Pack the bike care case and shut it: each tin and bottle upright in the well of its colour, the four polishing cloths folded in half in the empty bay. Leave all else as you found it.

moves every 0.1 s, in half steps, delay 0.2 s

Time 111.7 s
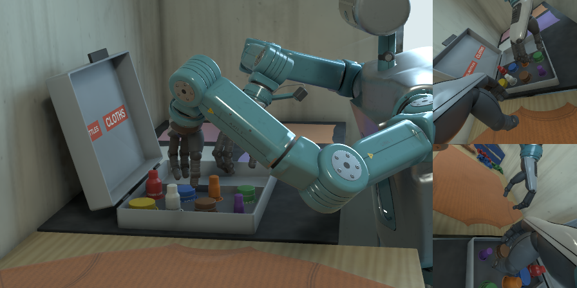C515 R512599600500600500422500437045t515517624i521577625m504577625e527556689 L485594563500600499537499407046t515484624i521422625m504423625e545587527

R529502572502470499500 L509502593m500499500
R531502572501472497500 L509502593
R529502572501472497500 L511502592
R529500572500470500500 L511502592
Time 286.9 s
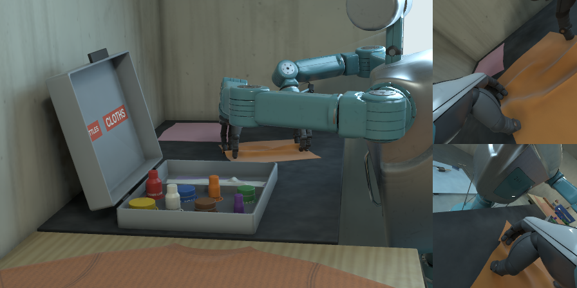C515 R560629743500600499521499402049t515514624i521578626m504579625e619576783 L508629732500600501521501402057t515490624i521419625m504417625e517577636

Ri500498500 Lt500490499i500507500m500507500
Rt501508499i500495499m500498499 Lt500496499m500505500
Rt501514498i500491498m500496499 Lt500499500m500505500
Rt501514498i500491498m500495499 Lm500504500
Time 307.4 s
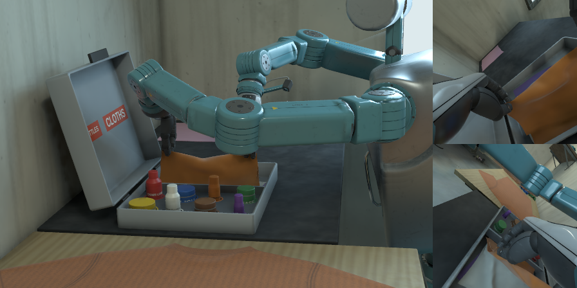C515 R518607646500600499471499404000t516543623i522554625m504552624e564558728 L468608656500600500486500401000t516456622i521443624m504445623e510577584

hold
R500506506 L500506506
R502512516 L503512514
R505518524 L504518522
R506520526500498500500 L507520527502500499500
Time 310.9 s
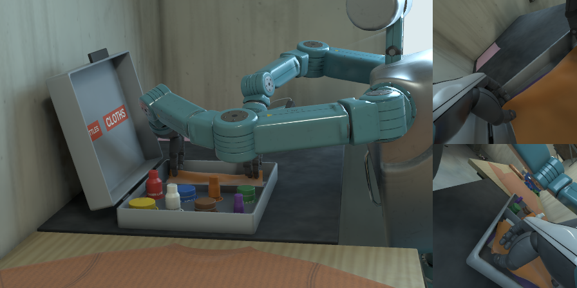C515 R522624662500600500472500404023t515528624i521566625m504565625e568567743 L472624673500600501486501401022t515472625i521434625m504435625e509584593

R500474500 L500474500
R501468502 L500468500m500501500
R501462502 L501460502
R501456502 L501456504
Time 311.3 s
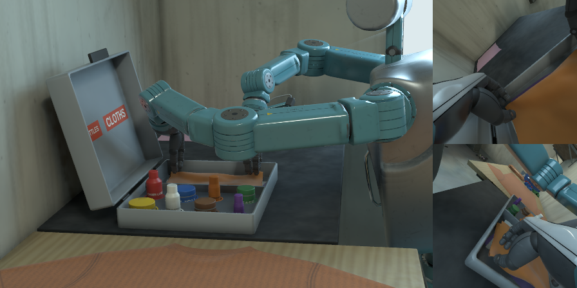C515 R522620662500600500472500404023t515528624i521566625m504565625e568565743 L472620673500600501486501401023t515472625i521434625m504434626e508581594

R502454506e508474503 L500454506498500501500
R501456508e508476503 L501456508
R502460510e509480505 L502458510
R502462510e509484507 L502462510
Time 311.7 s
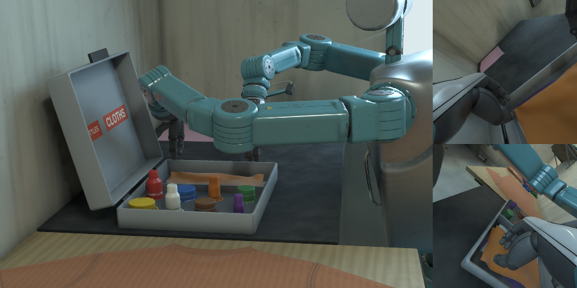C515 R522611663500600500472500404023t515528624i521566625m504565625e570560744 L472611674500600500486500401022t515472625i521434625m504435626e508577596

R502470510e507490506 L502472510
R501478508e507492506 L500478506
R500490504e503496503 L501488504
R500496500e503496501
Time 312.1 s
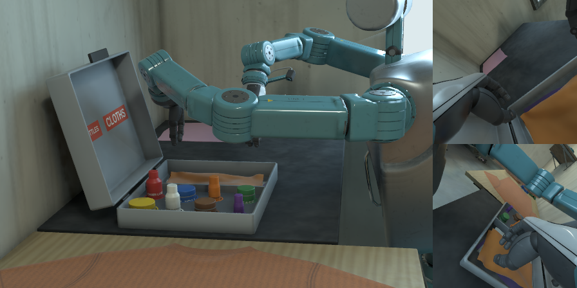C515 R523604665500600500472500404023t515528624i521566625m504565625e571557745 L472604676500600500487500401022t515472625i521434625m504435626e508573599

hold
hold
R501500513497502499500t500498500i500503500m500503500
R501500530497506499500t500492500i500508500m500509500
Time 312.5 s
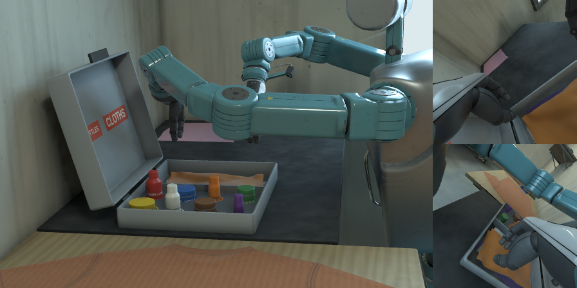C515 R523602666500600500472500404023t515528624i521566625m504565625e571557745 L472602676500600500487500401022t515472625i521434625m504435626e508573599

R502498549500508500500t500487500i500513500m500514500
R503496561502508499500t500483500i500516500m500517500
R504496574500510500500t500482500i500518500m500517500e536500548
R504496585500512500500t500481500i500518500m500518500e544496551
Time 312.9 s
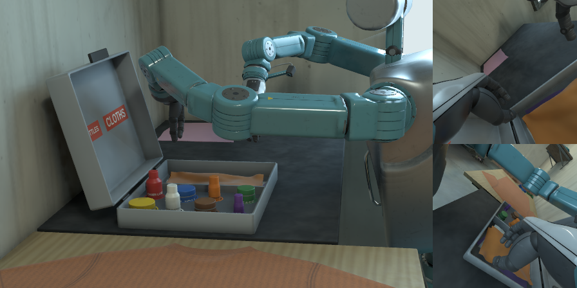C515 R523602673500600500468500405042t515519625i521576626m504576625e575558752 L472603676500600500487500401022t515472625i521434625m504435626e508573599

R504494591500514500500t500485500i500514500m500514500
R504496591500514500500
R504498591500514500500
R504498591502514499500
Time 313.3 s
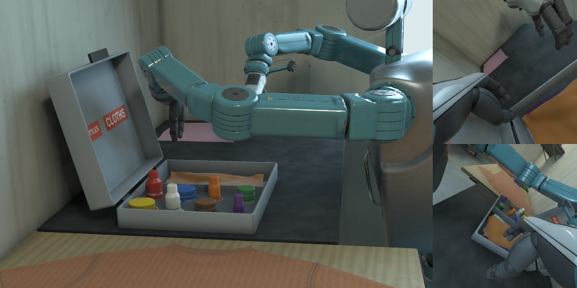C515 R524601691500600499459499409084t515497625i521597626m504596626e585559763 L472603676500600500487500401022t515472625i521434625m504435626e508573599

R500500591502514499500e544508534
R495504590502514499500e539506527
R493510589501514497500e532506522
R491514590501514497500
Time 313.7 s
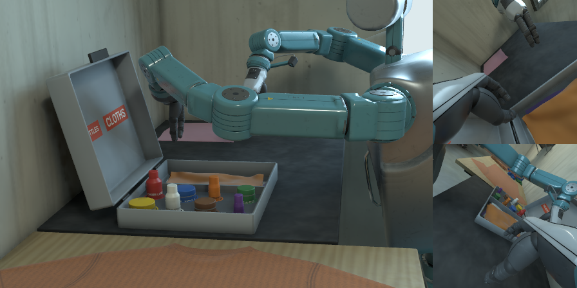C515 R524601711500600499450499414088t515495625i521598626m504598625e595561771 L472603676500600500487500401022t515472625i521434625m504435626e508573599

R490516588502516499500
R488514589500516500500
R488514589500514500500
R488514589502514499500
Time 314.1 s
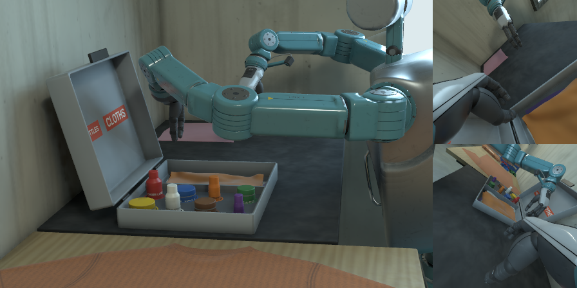C515 R522604730501600500440500420088t515495625i521598626m504598625e601564775 L472603676500600500487500401022t515472625i521434625m504435626e508573599

R488516589502516499500e511506506
R488516589502516499500e506504504
R488514589502514499500e505510502
R490516588502514499500e498510501
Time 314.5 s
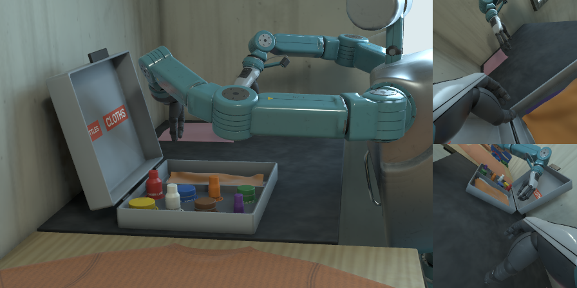C515 R519607750501600500432501427088t515495625i521598626m504598625e603566777 L472603676500600500487500401022t515472625i521434625m504435626e508573599

R489516586502516499500e495508498
R489520586502516499500e485510495
R491530579502514499500e487518494
R493544569503512501500e484520498
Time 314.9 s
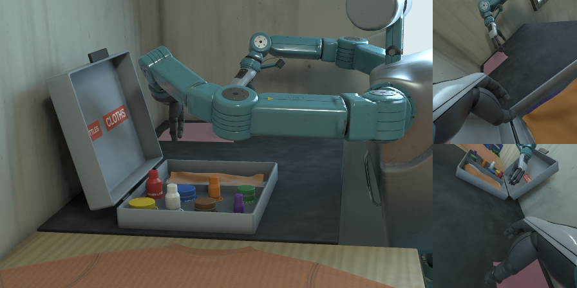C515 R517611768502600500424501435088t515495625i521598626m504598625e601569776 L472602676500600500487500401022t515472625i521434625m504435626e508573599

R497548551503508501500
R499546530500506500500
R500536517500504500500
R500524511
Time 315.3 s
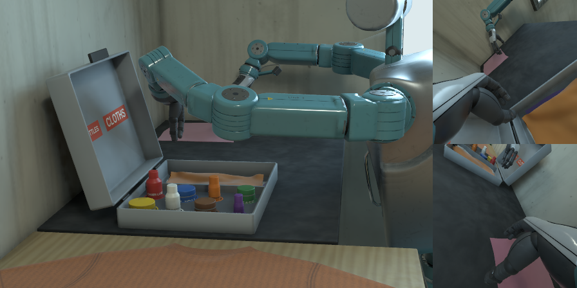C515 R516620782502600500419502441088t515495625i521598626m504598625e599574776 L472603676500600500487500401022t515472625i521434625m504435626e508573599

R500512504
hold
R500500500
hold
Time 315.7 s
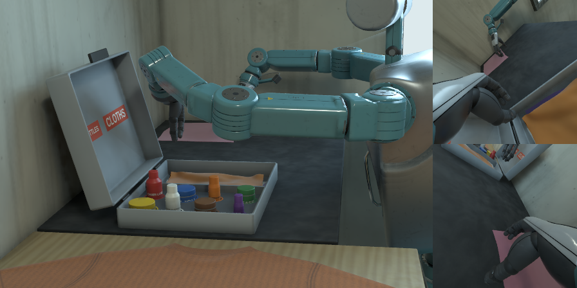C515 R516624784502600500418502442088t515495625i521598626m504598625e599575776 L472603676500600500487500401022t515472625i521434625m504435626e508573599

R499500503
R496510506
R492520507503500501500
R494522507
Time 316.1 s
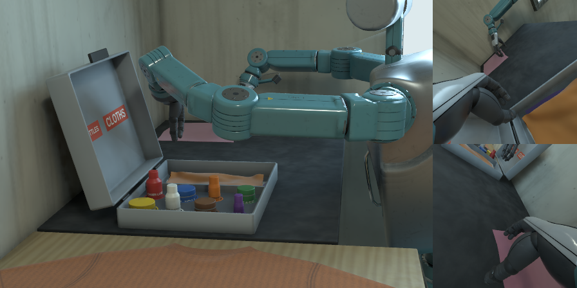C515 R515625784502600501418502442088t515495625i521598626m504598625e598576775 L472603676500600500487500401022t515472625i521434625m504435626e508573599

R497520503
R498514501
R499510498
hold
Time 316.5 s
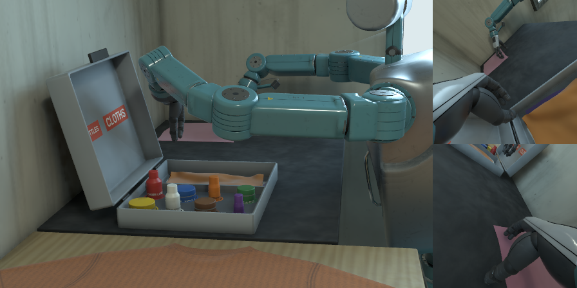C515 R514629785502600502418502442088t515495625i521598626m504598625e597578775 L472603676500600500487500401022t515472625i521434625m504435626e508573599

hold
R500504500m500501500
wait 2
R502504495
R506504489m500502500
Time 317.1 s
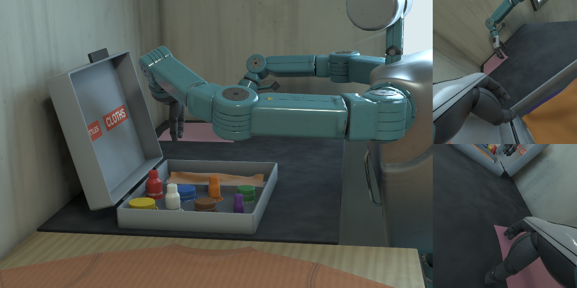C515 R514629785501600502418502442088t515495625i521598626m504598625e597578775 L472603676500600500487500401022t515472625i521434625m504435626e508573599

R509504484499498498500
R513504480499496498500
R517502472501494497500
R519502467501494497500
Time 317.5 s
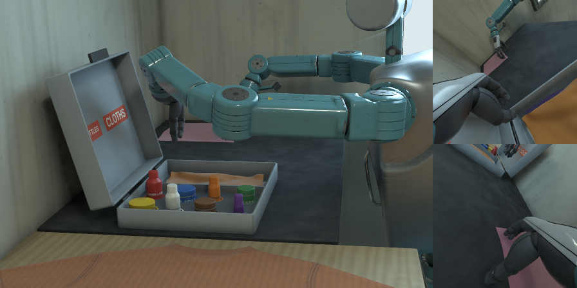C515 R516629782501600501419501442088t515495625i521598626m503599625e600578776 L472603676500600500487500401022t515472625i521434625m504435626e508573599

R518502465499494498500e523492510
R519504467499494498500m502500501e521490509
R521502466
R521502466499494498500
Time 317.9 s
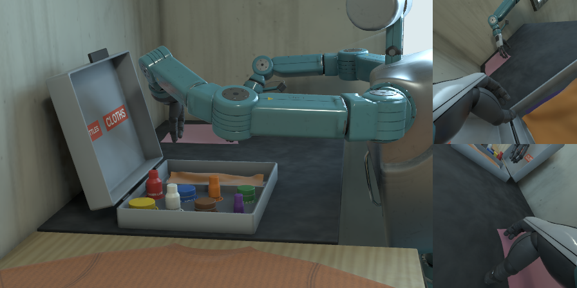C515 R519629775501600502421502439088t515495625i521598626m503599625e605576779 L472603676500600500487500401022t515472625i521434625m504435626e508573599

R520504464499494498500
R518504465499494498500m502499500
R519504467499494498500
R519504467499494498500m502499500
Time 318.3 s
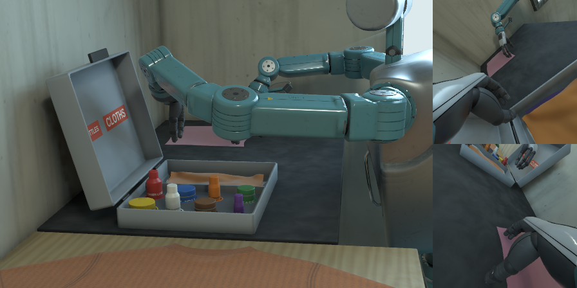C515 R523629768501600501423502436088t515495625i521598626m504599626e610576781 L472603676500600500487500401022t515472625i521434625m504435626e508573599

R520502464501494497500
R520502464500494496500
R517504467
R516504470499496498500
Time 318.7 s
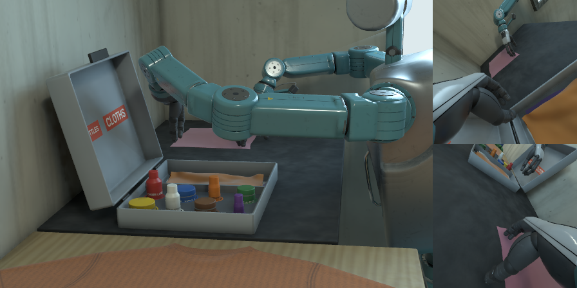C515 R527629761502600502425502434088t515495625i521598626m504598625e613576782 L472603676500600500487500401022t515472625i521434625m504435626e508573599

R516504474499494498500
R513504480
R508504488
Rm501501501
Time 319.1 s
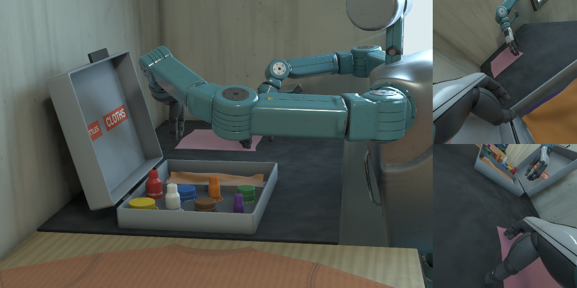C515 R530629756502600501427502432088t515495625i521598626m504598625e616576782 L472603676500600500487500401022t515472625i521434625m504435626e508573599

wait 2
R506504493m501502500
R512504487501496497500
R518504480501494497500
R521504477499494498500e512492502
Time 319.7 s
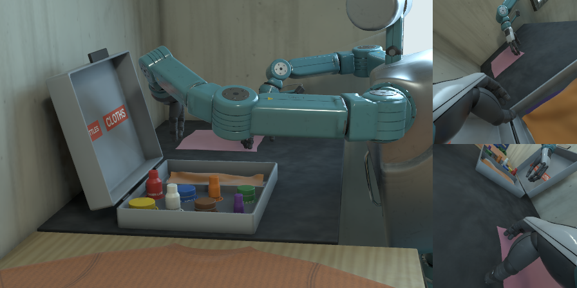C515 R531629754502600501427502432088t515495625i521598626m504598626e617575782 L472603676500600500487500401022t515472625i521434625m504435626e508573599

R527504470499492498500
R533502465501490497500m501500500
R535502462501490497500
R535504462499490498500
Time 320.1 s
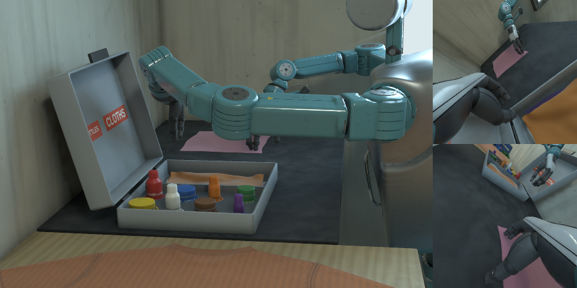C515 R536629749502600501430502428089t515495625i521598626m504599625e620574783 L472602676500600500487500401022t515472625i521434625m504435626e508573599

R535502462499492498500m501499500
R535502462500492500500
R534502461500490500500
R533502463499490498500
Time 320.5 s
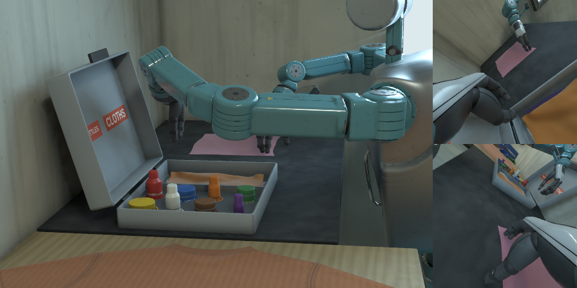C515 R543629741502600501435502424088t515495625i521598626m504599625e624575784 L472603676500600500487500401022t515472625i521434625m504435626e508573599

R533502463501492497500
R535502462501492497500
R535502462499490498500e509492501
R533502463499490498500
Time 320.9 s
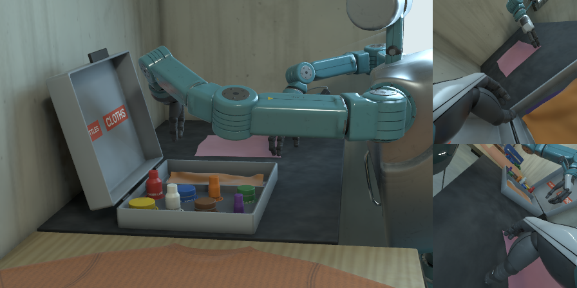C515 R550629733501600502439502420088t515495625i521598626m504598625e626575784 L472603676500600500487500401022t515472625i521434625m504435626e508573599

R533502463499492498500m501500501
R533502463499492498500
R533502463500490500500
R533502463502490499500
